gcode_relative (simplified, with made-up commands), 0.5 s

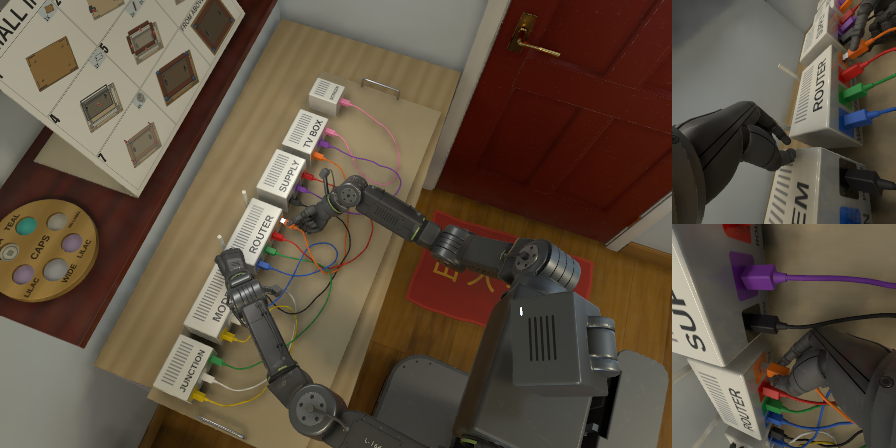R 640 -240 48, 68 73 -10, 1 -15 -99, 3, tips 12 27 104, 14 47 105, 5 38 53, -8 36 47, -18 35 43. L 709 -54 108, 37 -4 -93, -58 77 -26, 1, tips 12 -30 103, 13 -50 105, 5 -37 62, -8 -33 56, -18 -33 50. Base. Camera 317 285 1397, 14 -39 -91, -91 -40 3

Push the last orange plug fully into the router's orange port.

T1 G91 G1 X0.0 Y0.0 Z0.0 A0.0 B0.0 C0.0 S0.0
T1 M100 (thumb) 0.9 0.8 -0.4
T2 G91 G1 X0.0 Y0.0 Z0.0 A0.0 B0.0 C0.0 S23.4
